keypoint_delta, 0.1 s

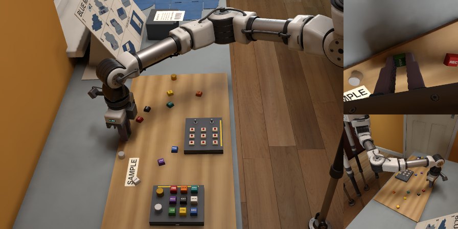R -215 859 872, 0 100 0, 26 0 97, 17. Base. Camera 885, -6 67 74, 100 9 0

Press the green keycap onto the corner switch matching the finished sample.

R503488500504501516494501484 B500500500
